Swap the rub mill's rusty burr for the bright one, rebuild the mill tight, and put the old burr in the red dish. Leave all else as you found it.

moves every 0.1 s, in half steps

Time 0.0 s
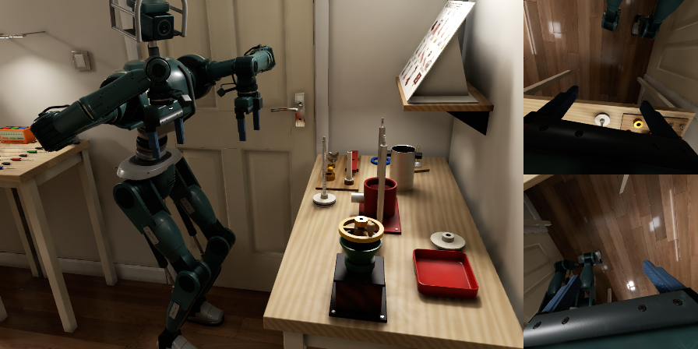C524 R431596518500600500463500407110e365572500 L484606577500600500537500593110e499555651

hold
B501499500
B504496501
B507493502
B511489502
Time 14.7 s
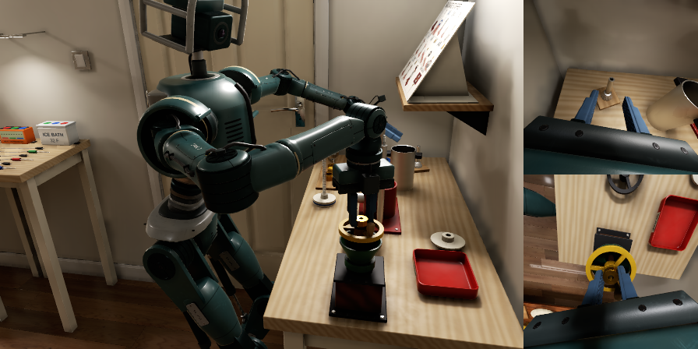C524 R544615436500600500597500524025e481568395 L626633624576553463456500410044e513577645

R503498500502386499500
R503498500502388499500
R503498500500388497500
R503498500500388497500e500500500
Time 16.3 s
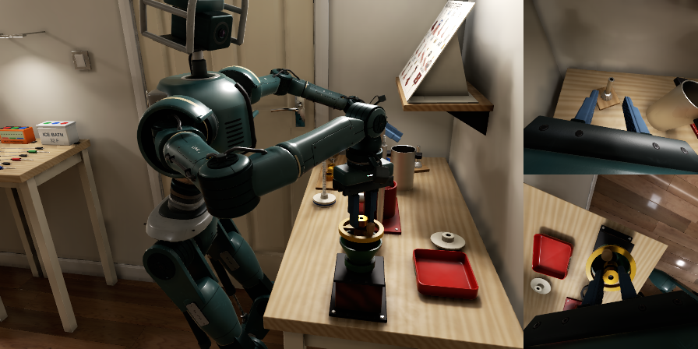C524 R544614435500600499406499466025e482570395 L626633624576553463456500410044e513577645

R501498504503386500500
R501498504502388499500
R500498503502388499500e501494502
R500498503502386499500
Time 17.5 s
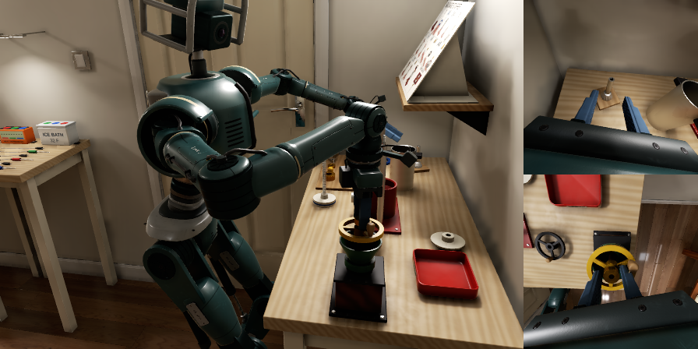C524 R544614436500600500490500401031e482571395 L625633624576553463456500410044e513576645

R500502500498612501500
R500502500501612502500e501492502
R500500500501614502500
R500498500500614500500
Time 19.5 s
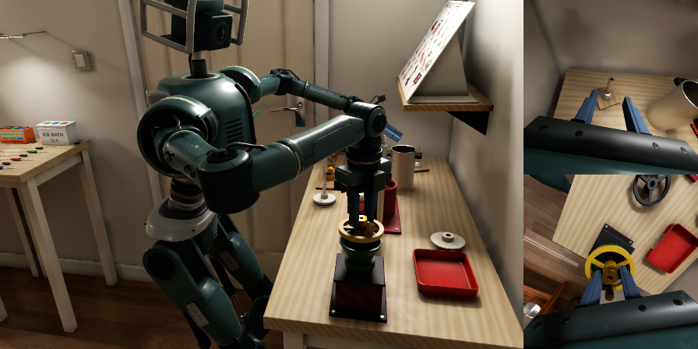C524 R544614436500600500591500541031e482568396 L626633624576553463456500410044e513577645

R500500500501612502500
R499500498500612500500
R500500500500598500469
R500500500500520500500
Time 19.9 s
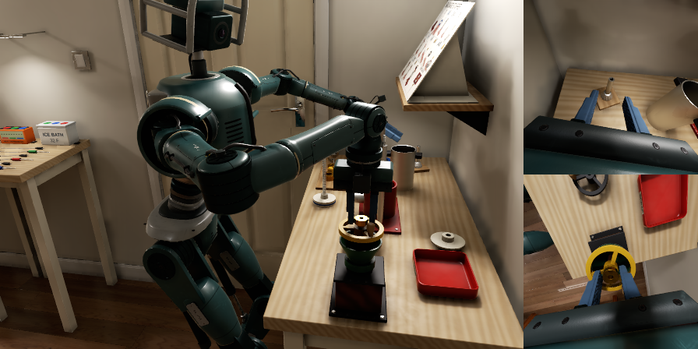C524 R544614436500600500593500463030e481568395 L626633624576553463456500410044e513577645

R500500500500436500500e500498500
R500500500500394500500
R500500500500388500500
R502500499499388498500
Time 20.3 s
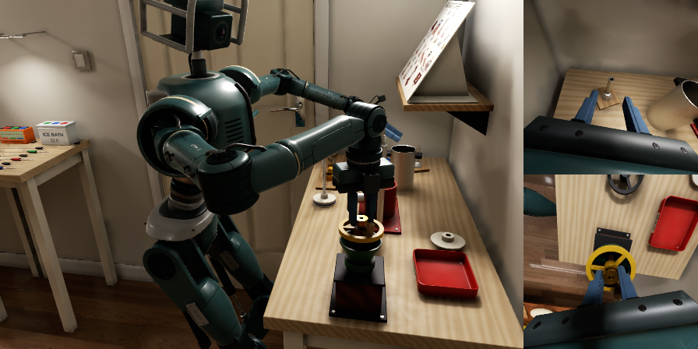C524 R544614436499600500597501525025e482569395 L625633624576553463456500410044e513576645

R503500500499388498500e500498500
R503500500500386497500
R503500500502386499500
R503500500502388499500
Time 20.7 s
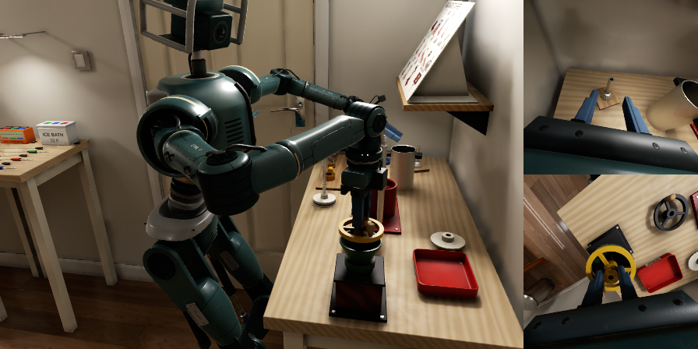C524 R544614436499600500555500583025e482569395 L625633624576553463456500410044e513576644

R504500502500388497500
R504500502500388497500e500500500
R504500502502388499500
R504500502502388499500
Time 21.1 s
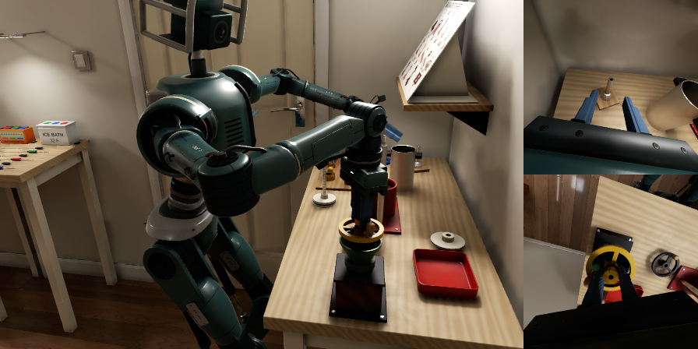C524 R544614435499600499466500594025e482569396 L625633624576553463456500410044e513576644

R502500503502386499500
R502500503502386499500e496498498
R504500505502386499500
R504500505502388499500
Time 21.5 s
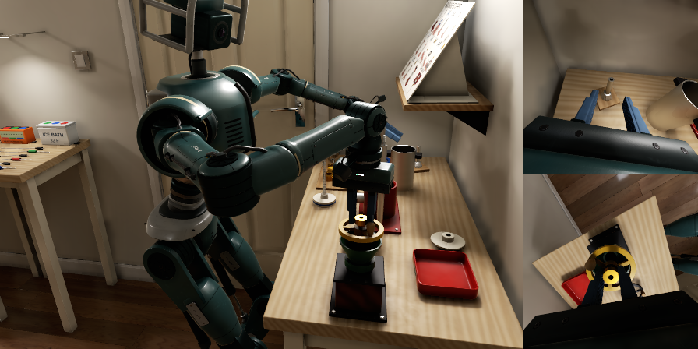C524 R544614435499600499407500537025e482569396 L625633624576553463456500410044e513576644

R504500505502388499500
R501500504503386500500
R501500504503386500500
R501500504503388500500e501494502
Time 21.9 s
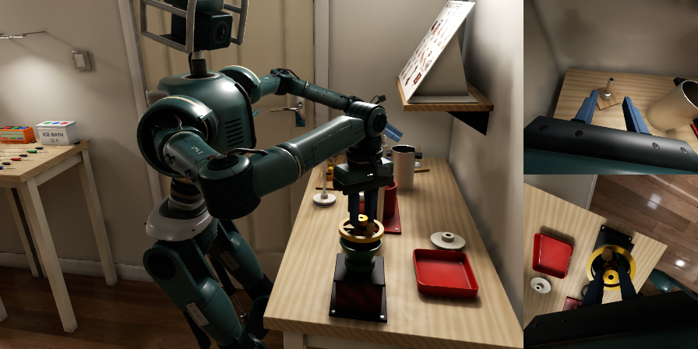C524 R544614435500600499410499456025e482571396 L626633624576553463456500410044e513576644

R501500504502388499500
R501500504502386499500
R500500503500386500500
R500500503502388499500
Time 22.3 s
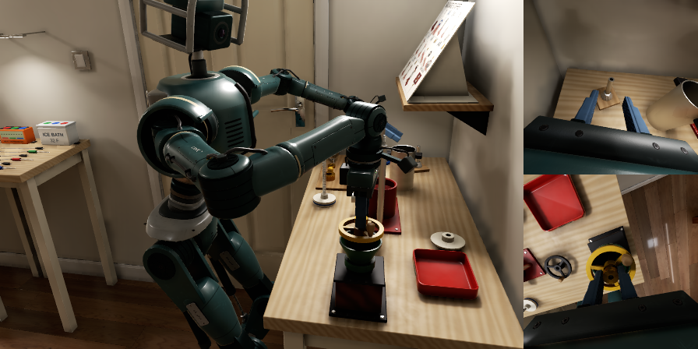C524 R544614435500600499473499404025e482570396 L626633624576553463456500410044e513577645

R500500503500396500500
R500500503500434500500
R500500503501474502500
hold
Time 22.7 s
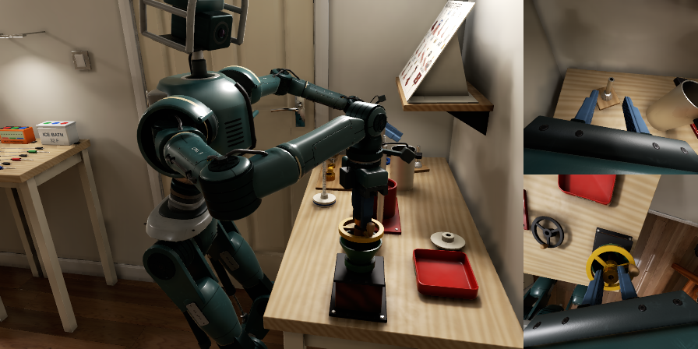C524 R544614436500600500523500403025e482571396 L626633624576553463456500410044e513577645

hold
R498500501502548499510
R498500501502594499506e497492500
R498500501501612502500
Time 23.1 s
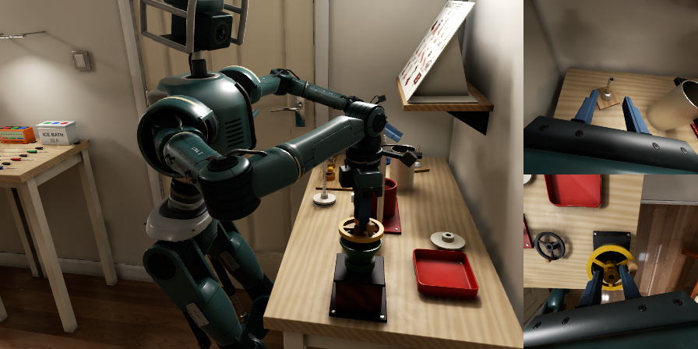C524 R544614436500600500490500400034e482570395 L626633624576553463456500410044e513577645

R500500500501614502500
R500500500500614500500
R500500500500612500500
R500500500501612502500
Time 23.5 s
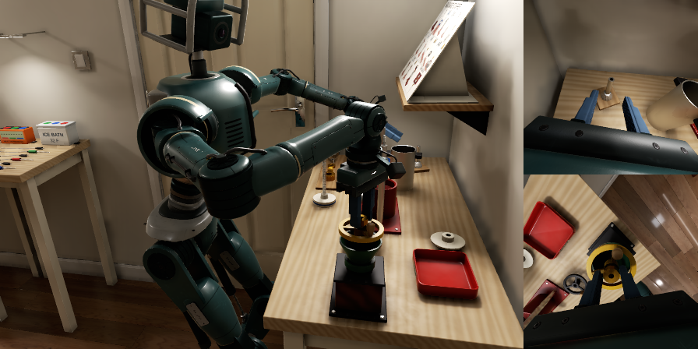C524 R544614436500600500419500441031e482570395 L626633624576553463456500410044e513577645

R502500499501612502500
R500500500500612500500e501490502
R500500500500612500500
R500498500500612500500
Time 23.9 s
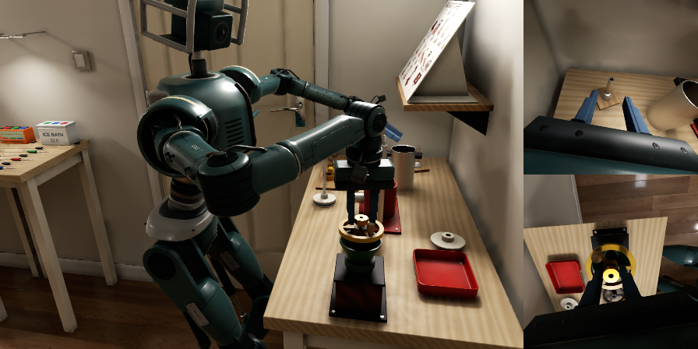C524 R544614436500600500402500520031e482569395 L625633624576553463456500410044e513576645

R500500500501614502500
R500500500501614502500
R500500500500612500500
R500500500498612501500
